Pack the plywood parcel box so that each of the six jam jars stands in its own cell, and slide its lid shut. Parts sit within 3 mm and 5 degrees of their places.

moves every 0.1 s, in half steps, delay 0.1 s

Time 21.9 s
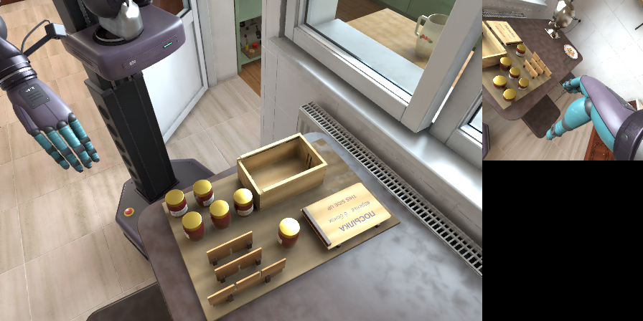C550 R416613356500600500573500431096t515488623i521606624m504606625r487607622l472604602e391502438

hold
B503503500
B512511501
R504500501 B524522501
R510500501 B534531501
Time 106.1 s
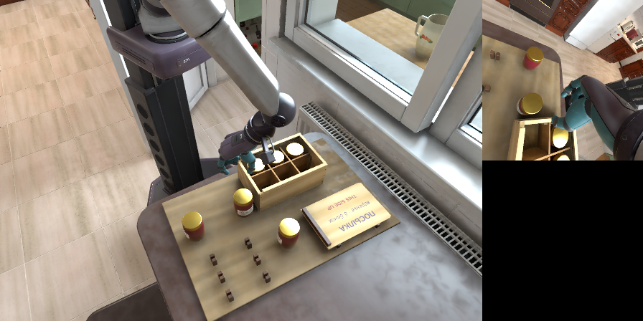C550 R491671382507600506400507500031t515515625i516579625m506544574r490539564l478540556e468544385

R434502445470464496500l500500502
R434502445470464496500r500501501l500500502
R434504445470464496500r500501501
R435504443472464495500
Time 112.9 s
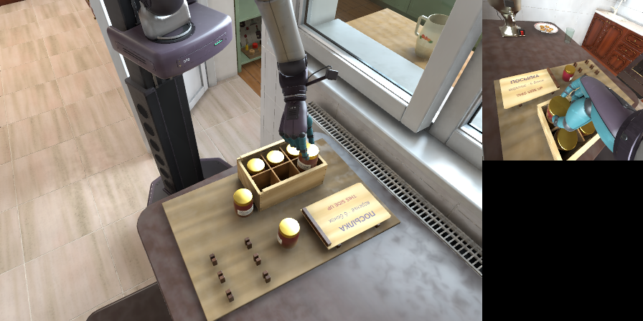C550 R542671398536592486464500407029t515517624i515576625m506545563r490543556l478542551e505544408

R497558500
R497546500
R497530500
R497520500
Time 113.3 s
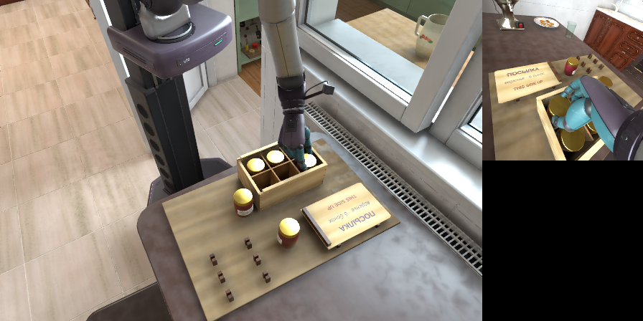C550 R542680398536592486464500407029t515516624i515576625m506545563r490543556l478542551e510553407

R497510500
hold
hold
hold
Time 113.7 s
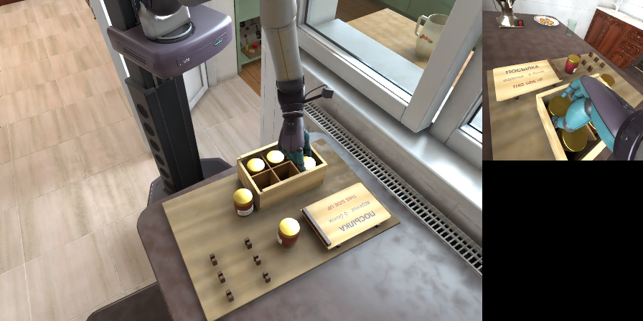C550 R542682398536592486464500407029t515516624i515576625m506545563r490543556l478542551e510554407

R499498499t502511499i501489498
Rt500504500i500496500
Rt500499500i500501500
Rt500498500i500502500
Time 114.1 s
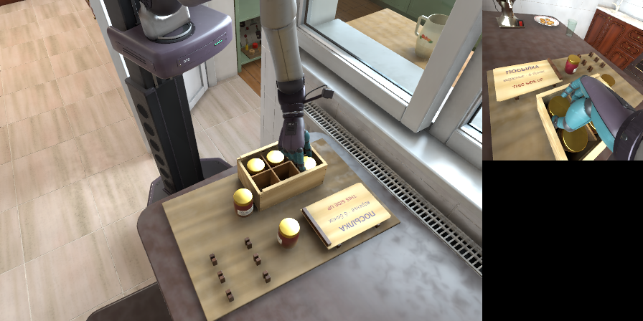C550 R542682398536592486464500407030t515515624i515577626m506545563r490543556l478542551e510555406

hold
Ri500501500
R496496501
R494480506e490488496
R490460507e482466499
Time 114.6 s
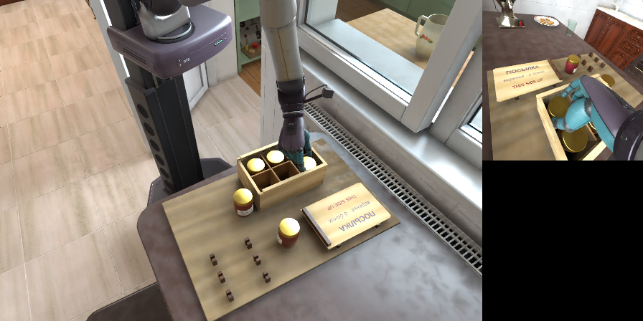C550 R542682398536592486464500407033t515514624i515578626m506545563r490543556l478542551e510554406

R486440489t500501500m500499503r500499502l500499502
R480436464m500499507r500499504l500499503
R472454425m500499509r500497505l501497504
R466480397t500501500r500499506l501499505
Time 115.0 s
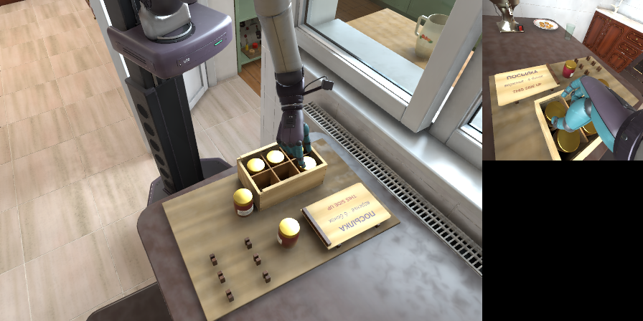C550 R540673396536592486464500407032t515514624i515578626m506544566r490542558l478541552e505546406

R461500379m500500505
R460506375r500500504l500500503
R457508375
R458506376r500500502l500500502
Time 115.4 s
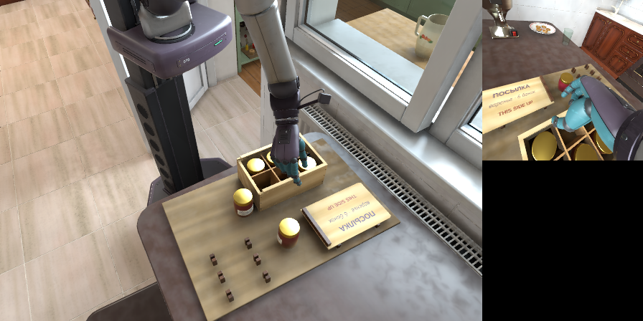C550 R533672375536592486464500407031t515515624i515578626m506543574r490541564l479539558e494543398

R458506379r500500501
R461506387r500500501e453512463
R469506409
R476504432
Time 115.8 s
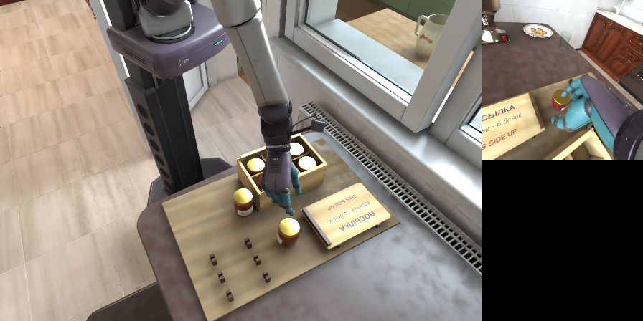C550 R527673356536592486464500407031t515515624i515578626m506543574r490540566l478539559e488544394

R487500462499500499500
hold
hold
hold
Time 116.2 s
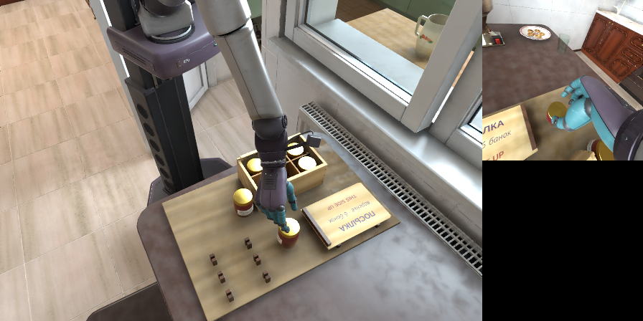C550 R524674347537592486464500407031t515515624i515578626m506543574r490540566l478539559e484545391

hold
R499512501t499495500i500505500
R499526501
R499538501t500496500
R500540500t500498500
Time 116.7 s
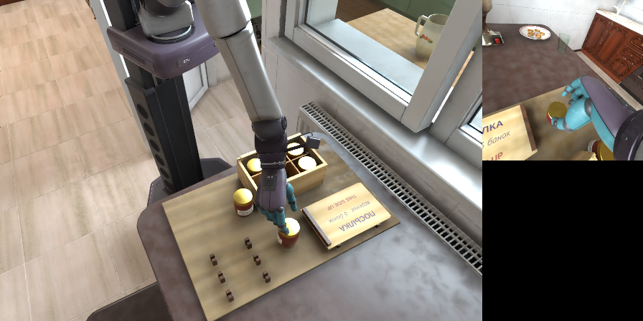C550 R524677348536592486464500407037t515511624i515583626m506543574r490540566l478539559e485548389

R499538501
R499532501
R499520501
hold
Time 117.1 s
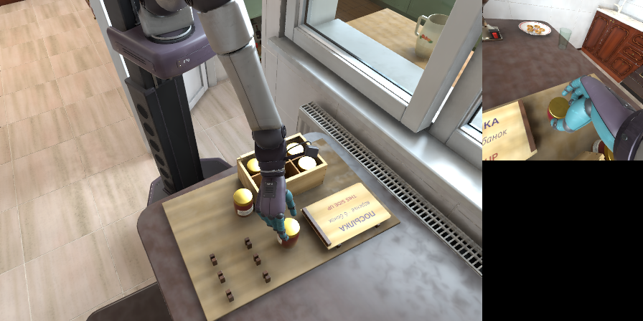C550 R524683347537592486464500407038t515510624i515583626m506543574r490540566l478539559e486554387

hold
R497500500
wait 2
Rt500505500i500495500
R499498501
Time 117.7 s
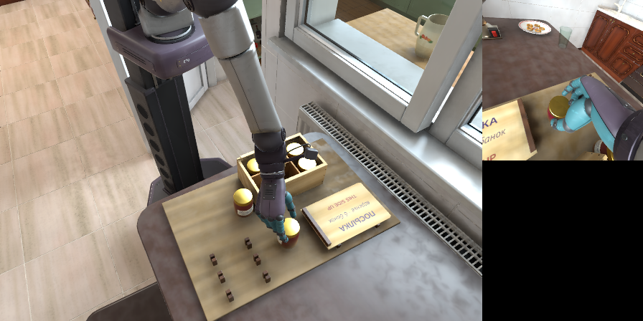C550 R524684347537592486464500407038t515510624i515583626m506543574r490540566l478539559e486554387

Rt500505500
Rt500504500i500495500
Rt500504500i500494500
Ri500499500
Rt501504499i501495499
Rt501509499i502490498m500500497r500500497l501500498
Rt501514498i502484497
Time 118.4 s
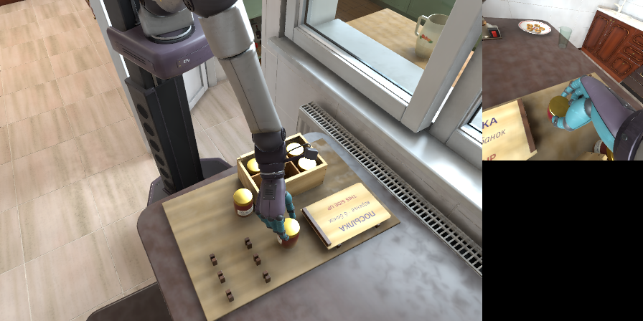C550 R524684347537592486464500407029t515516624i515577625m506543574r490540566l478539559e486554387

Rm500500497r500500497l501500497
R499486501t501515498i501485498m500500497r500500497
R499466501m500500497r500500497l500500498
R499434501m500500497r500500497l500500498
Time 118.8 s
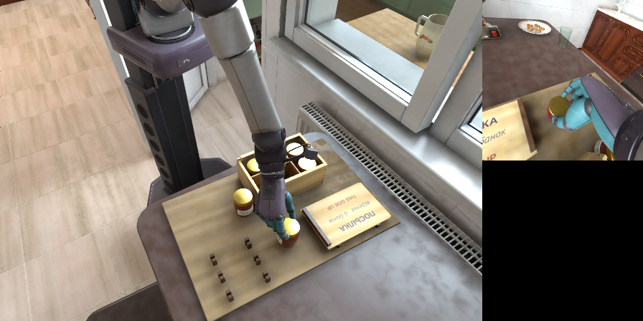C550 R524683347537592486464500407028t515516624i515576625m506543570r490540562l479539556e485552388

R499402501m500500497r500500497l500500498
R500382508
R500376523m500500497r500501497l500501498
R499402552
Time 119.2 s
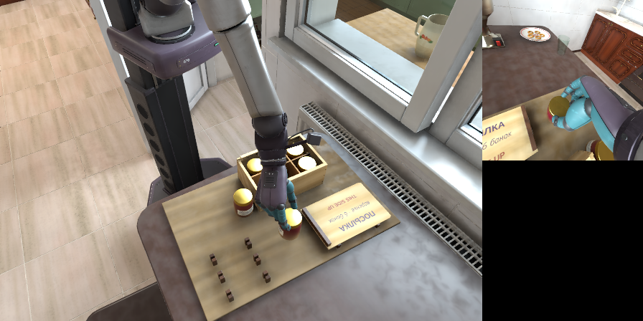C550 R524667348537592485464500407028t515516624i515576626m506543566r490540559l479540554e483536396

R501442590500498500500
R505480619m500501498r499501499l500501498e512472534
R505498633
R505502633500498500500
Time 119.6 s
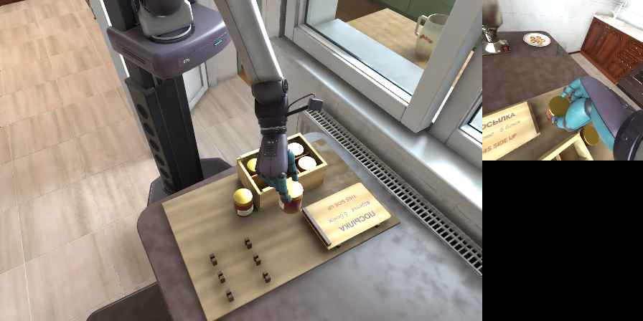C550 R525657361537592486464500407028t515516624i515576626m506544564r490541557l479541552e483529402

R504502631m500501499r500501499
R503502615
R501502590
R501500559
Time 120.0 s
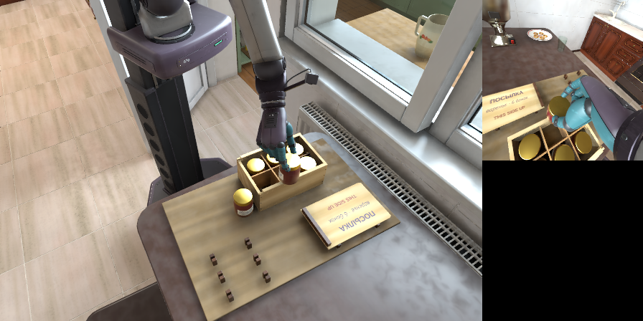C550 R526658383537592486465499406029t515516624i515576626m506545562r490542556l478541551e489529407

R498500531
hold
hold
hold
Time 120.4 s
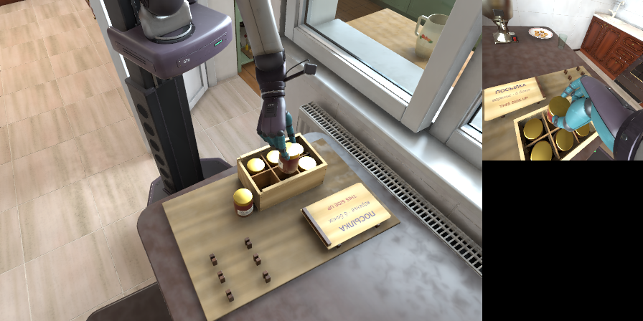C550 R527658390537592486465499406029t515516624i515576626m506545562r490542556l478541551e492529409

R497518500
R494540500
R494562500
R496574499
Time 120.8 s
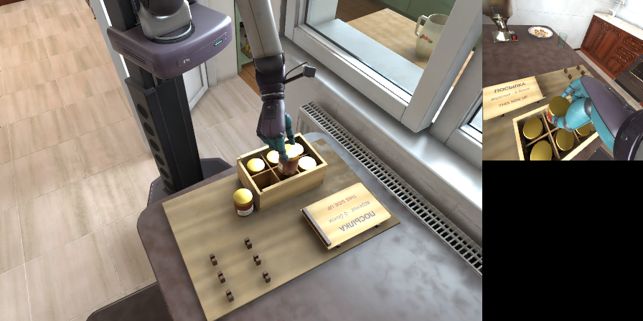C550 R527661391537592486465500406029t515516624i515576626m506545562r490542556l478541551e494532408

R497576500
R496572501e532578473
R496558501e524566478
R497546500e517552483
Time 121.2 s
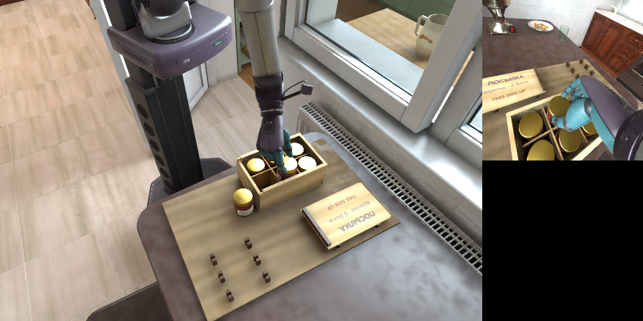C550 R526676390537592486465500406029t515516624i515576626m506545562r490542556l478541551e501548401

R499530499
R497520500
R497510500
R497504500
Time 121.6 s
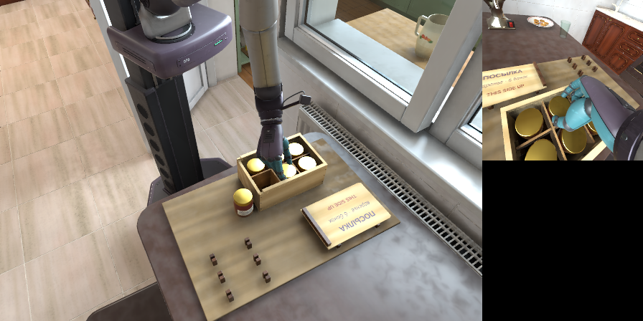C550 R526681390537592486465500406029t515516624i515576626m506545562r490542556l478541551e503552400

hold
hold
hold
Rt501508499i501493499
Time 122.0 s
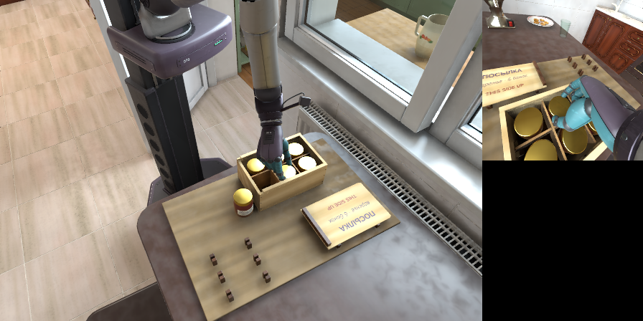C550 R526682390537592486465500406029t515516624i515576626m506545562r490542556l478541551e503553400

Rt499500500i500499500
Rt500498500i500502500
Rt500498500i500502500
hold
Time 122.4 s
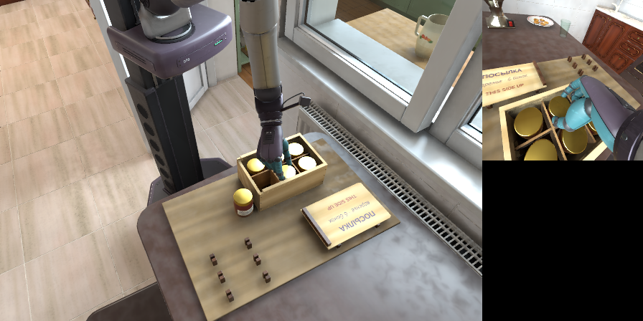C550 R526682390537592486465500406032t514514625i515577626m506545562r490542556l478541551e503553400

hold
R497488503i500501500
R494468509t500499500
R489448509499494501500t501500500
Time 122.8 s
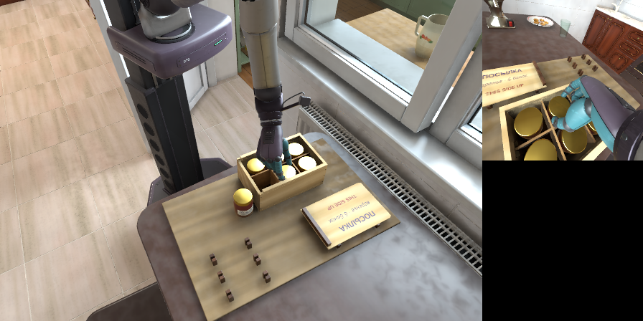C550 R526681391537592486465500406033t515514624i515578626m506545562r490542556l478541551e502551400

R484434502497488506500t500501500i500501500m500499503r500499502l500499501
R479442493495478511500m500498507r500499504l500499503
R474464483495470517500t500501500m500499508r500497505l501498507
R471488481495464520500m500499507r500499506
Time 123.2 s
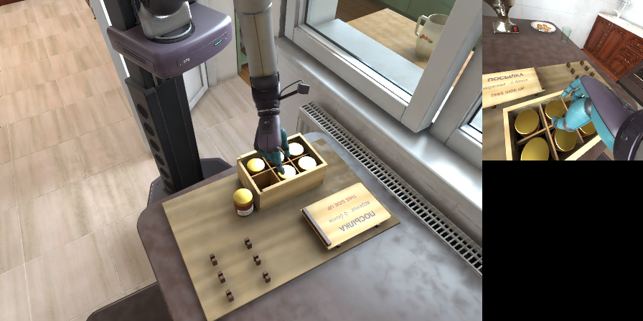C550 R524672391535593487471497404032t515514624i515579626m506544565r490541558l478541552e499542403

R470498479493462521500i500499500m500500505l500500503
R469502478492460520500r500501503l500500502
R469502478492460520500m500500502r500500502l500500502
R469502478493460521500r500500502
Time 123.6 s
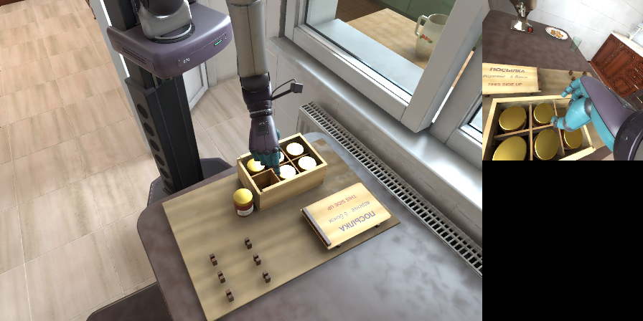C550 R518671387525596490497491400031t515514624i515578626m506543573r490541564l478539558e496539403

R469502478493460521500r500500502
R470502479493460521500
R470502479492460520500
R470502479492460520500
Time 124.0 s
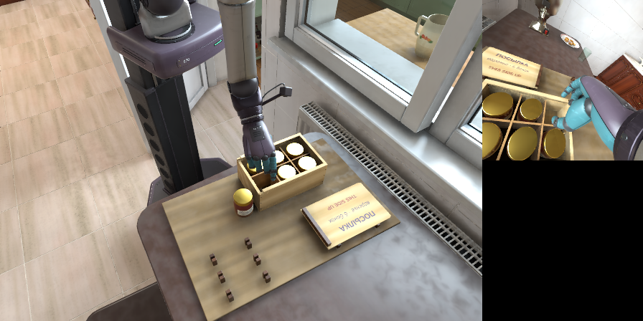C550 R513672383514599491522488403031t515515624i515578626m506543574r490540566l478539559e494538402

R469502478492462520500
R467502479493462521500
R469504481493460521500
R469504481493460521500
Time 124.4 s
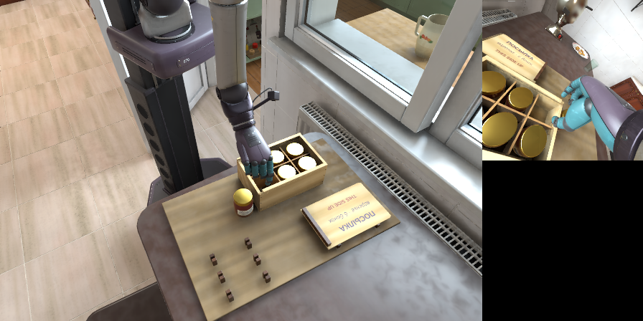C550 R508672380505599489543488410031t515515624i515578626m506543574r490540566l478539559e492537401

R469504481493460521500
R470502479492460520500
R470502479492460520500
R470502479492462520500e481498490
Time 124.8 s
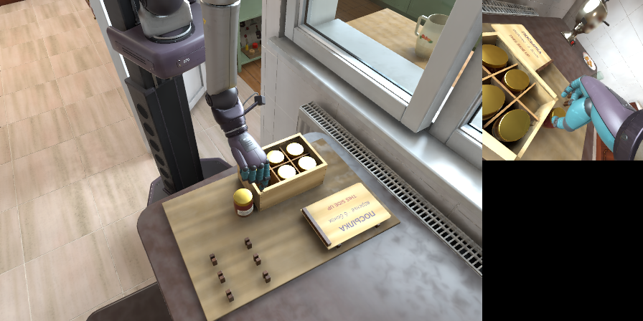C550 R502673376494599484567492426031t515515624i515578626m506543574r490540566l478539559e490536400

R469504481493464521500
R473504485495468517500
R479502488496474513500
R486500492497482509500
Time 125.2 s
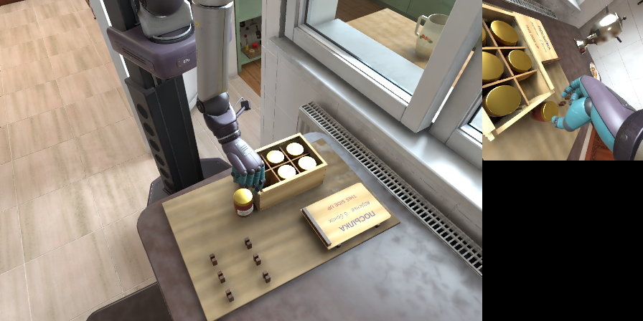C550 R497674372487597479581498442031t515515624i515578626m506543574r490540566l478539559e487536399

hold
hold
hold
hold
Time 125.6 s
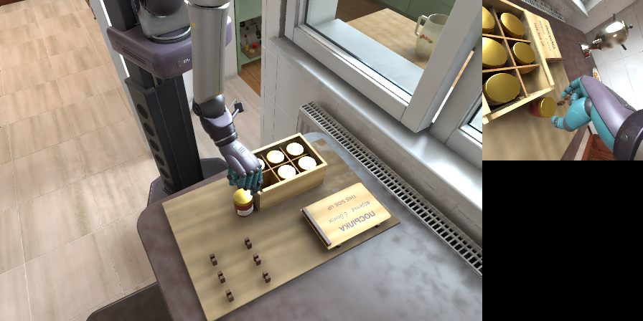C550 R496674372485596477585500447031t515515624i515578626m506543574r490540566l478539559e486536398

R499500501500506500500t500495500i500506500
R499502501500512500500
R499508501500520500500
R499516501500522500500i500501500
R499530501500518500500
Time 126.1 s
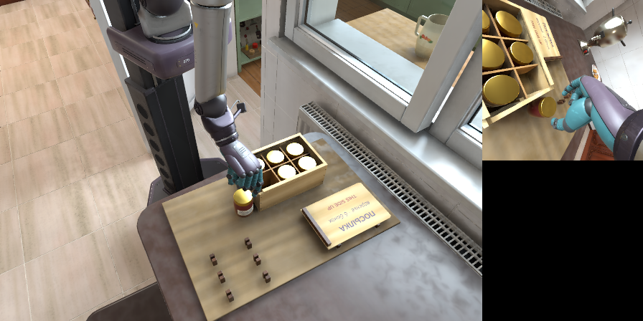C550 R496675372484596478580500440038t515510624i515584626m506543574r490540566l478539559e489537399

R499540501
R499544501
R499540501
R499526501
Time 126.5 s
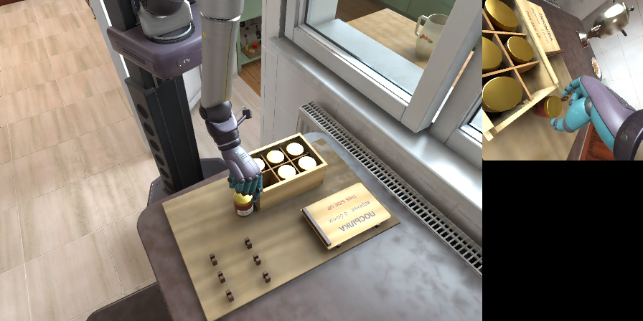C550 R496680372482596480577501436039t515510624i515584626m506543574r490540566l478539559e493543398

hold
hold
hold
hold
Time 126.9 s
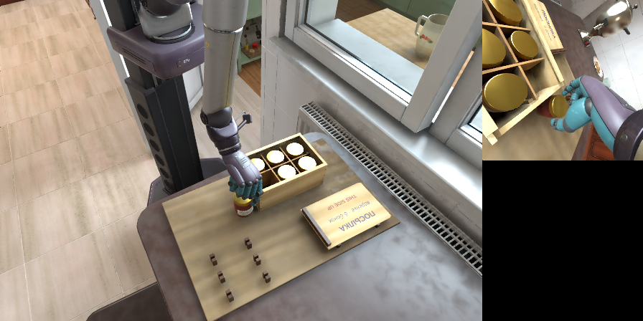C550 R496684372482596479577500436039t515510624i515583626m506543574r490540566l478539559e494546396

Rt500505500i500496500
hold
Rt500505500i500496500
Rt500504500i500495500
Rt500503500i500495500
Rt500503500i500494500
Ri501496499
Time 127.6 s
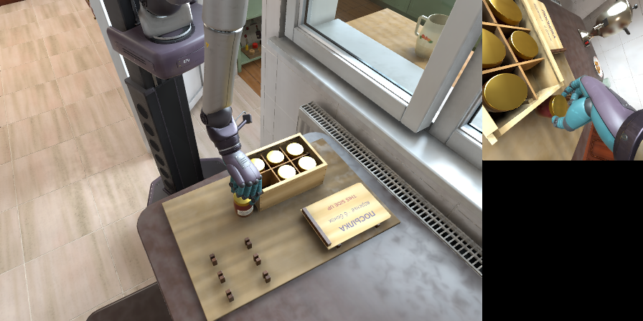C550 R496684372482596479577500436030t515515625i515577626m506543574r490540566l478539559e494546396

Rt501508499i501491499m500500498r500500498l500500498
Rt501514498i502486498m500500497r500500497l501500497
Rt501514498i501486498m500500497
R499488501t501516497i501484497m500500497r500500497l501501497
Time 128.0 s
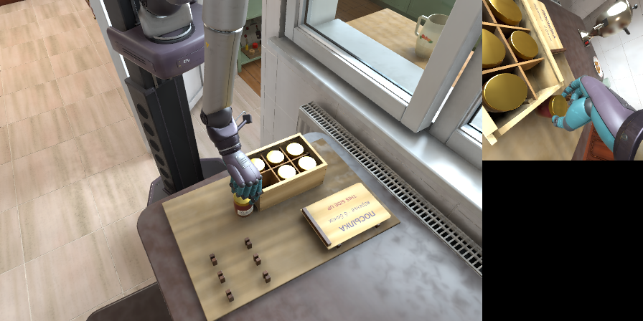C550 R496684372482596479577500436028t515516624i515576626m506543571r490540563l479539557e494546396

R499472501m500500497r500500497
R500444500i502484497m500500497l500500498
R499418501m500500497r500500497l500500498
R499396501
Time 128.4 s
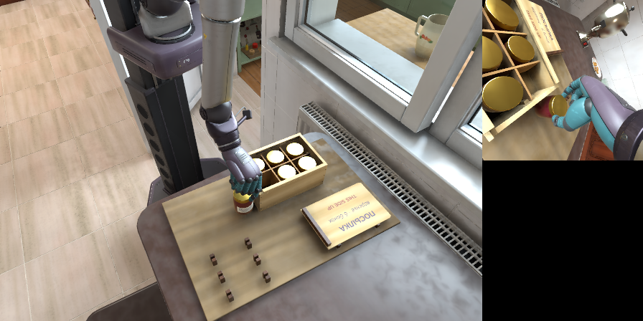C550 R496676372482596479577500436028t515517624i515576626m506543568r490540560l479540554e491538400

R500384503m500500497r500501497l500501498
R511396511500492500500
R527428524500480500500
R544462535500468500500m500501498r500501498l500501498
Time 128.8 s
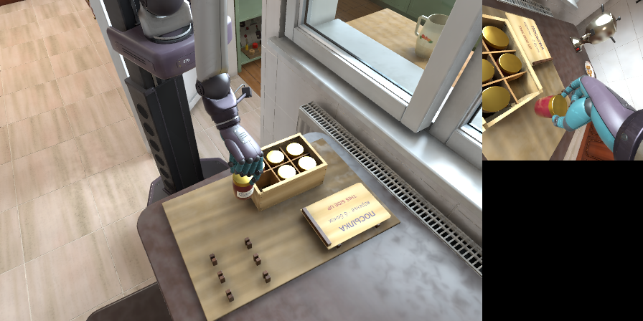C550 R498659373483596478579500439028t515517624i515576626m506543565r490541558l479541552e484522411

R552486542500462500500
R553496540500460500500
R550502540500462500500t501515498m500501499r499501499
R543502533500468500500
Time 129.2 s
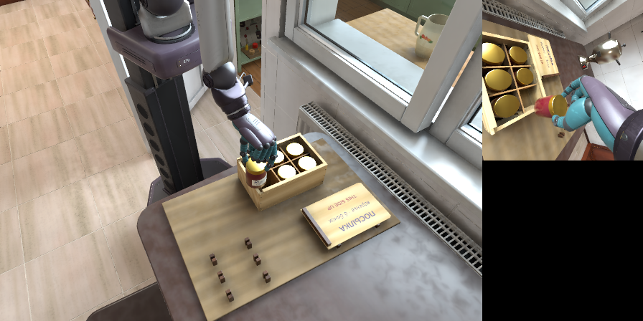C550 R507658380488596475591501459028t515517624i515576626m506545563r490542556l478542551e483520413

R534502528499474499500
R522500518499484499500
R509498511501492499500
R501498504
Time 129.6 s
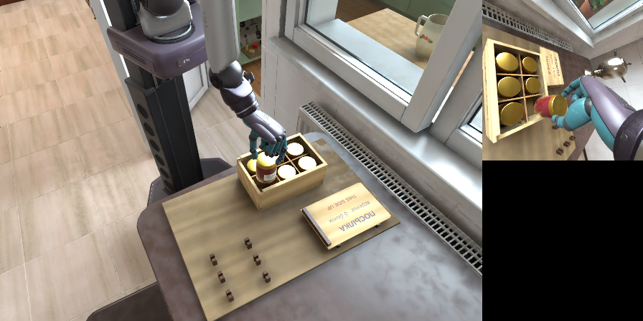C550 R512658383491596473595500470029t515517624i515576626m506545563r490542556l478542551e484521413

R499498501
hold
hold
R499518501
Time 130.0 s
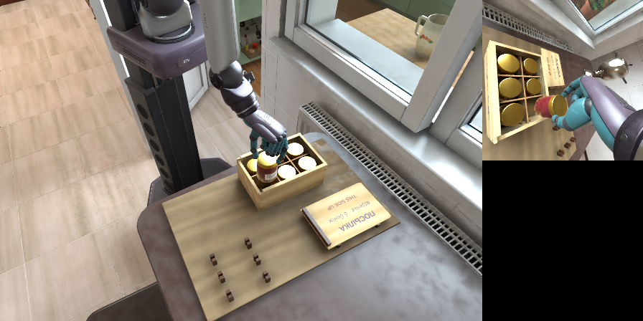C550 R512658383492596474595500470029t515517624i515576626m506545563r490542556l478542551e484521412

R497540503
R499564504
R499574501
R497576503
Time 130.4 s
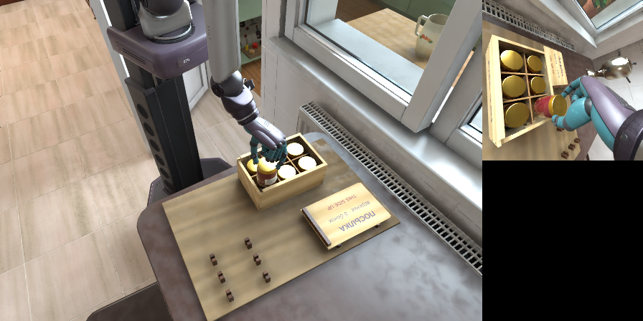C550 R512668384492596474595500470029t515517624i515576626m506545563r490542556l478542551e490529407

R497570503
R497558503
R497544500
R497532500
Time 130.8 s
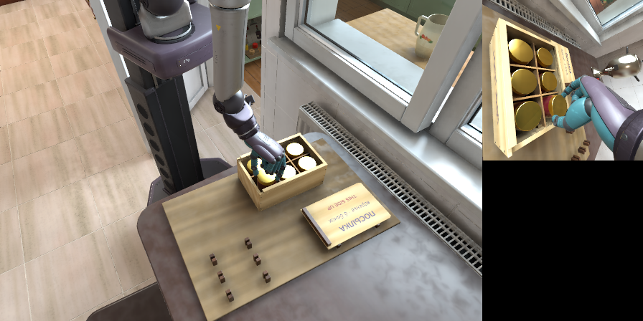C550 R512679384492596474595500470029t515517624i515576626m506545563r490542556l478542551e495541401

R499522499
hold
hold
hold
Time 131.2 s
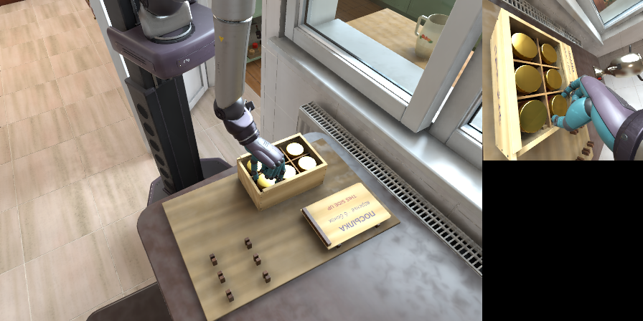C550 R512682384492596474595500470029t515517624i515576626m506545563r490542556l478542551e497544400

hold
R499500501t500508499i501492499
Rt501500500i500499500
Rt500498500i500502500
